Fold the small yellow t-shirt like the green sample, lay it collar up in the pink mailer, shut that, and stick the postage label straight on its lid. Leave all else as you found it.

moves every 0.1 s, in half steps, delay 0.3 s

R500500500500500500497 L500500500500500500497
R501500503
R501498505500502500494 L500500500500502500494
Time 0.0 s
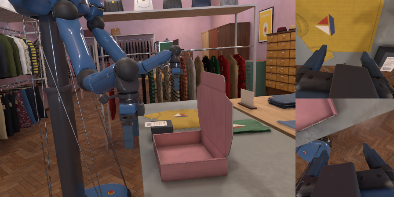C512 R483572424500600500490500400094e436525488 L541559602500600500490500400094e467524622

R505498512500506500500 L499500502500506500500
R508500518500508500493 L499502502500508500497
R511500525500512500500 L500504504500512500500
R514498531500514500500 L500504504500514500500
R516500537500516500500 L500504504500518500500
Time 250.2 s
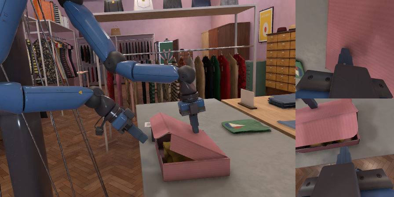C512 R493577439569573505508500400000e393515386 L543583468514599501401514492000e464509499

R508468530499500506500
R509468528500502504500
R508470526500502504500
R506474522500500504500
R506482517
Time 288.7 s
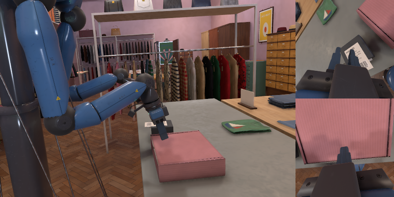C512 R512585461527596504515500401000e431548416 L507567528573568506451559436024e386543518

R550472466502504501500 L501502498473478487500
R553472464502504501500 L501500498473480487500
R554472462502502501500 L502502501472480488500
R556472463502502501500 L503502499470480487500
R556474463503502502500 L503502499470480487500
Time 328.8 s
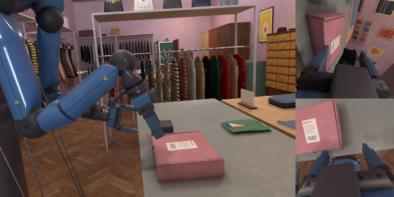C512 R504562416540591509508506401091e411547411 L487572484596526495526404499082e369543536

R499498497500502500500
hold
hold
R500500500 L500500500
hold
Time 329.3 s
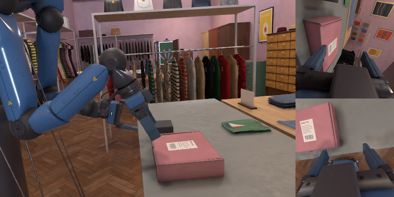C512 R501560410542590510508507401094e408548410 L486570487597524497524403499094e367543537

hold
hold
hold
hold
L500500500
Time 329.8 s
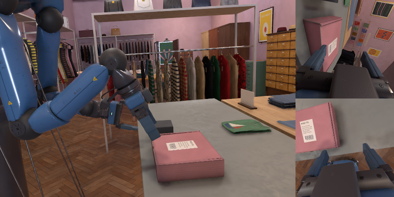C512 R501560410542590509507507401094e408548410 L486570487597524497524403499094e367543537

hold
hold
hold
hold
hold
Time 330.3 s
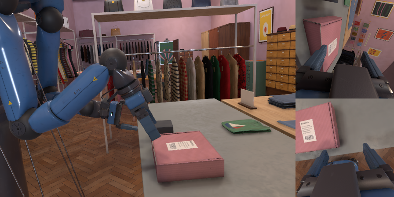C512 R501560410542590509507507401094e408548410 L486570487597524497524403499094e367543537

done
